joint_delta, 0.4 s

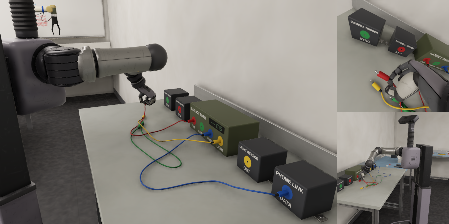R joints 92 24 72 94 63 77 -43, 545 -7 893, 9 35 -93, 57 -79 -24, 0, tips 13 30 91, 16 43 92, 6 38 53, -8 36 47. Torso joints 787. Base. Camera -335 -860 1292, 73 60 -33, 63 -78 -1

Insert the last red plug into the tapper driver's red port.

R480489546425596595717501t502506497i501495497m500500500r500500500 T496 B500500500
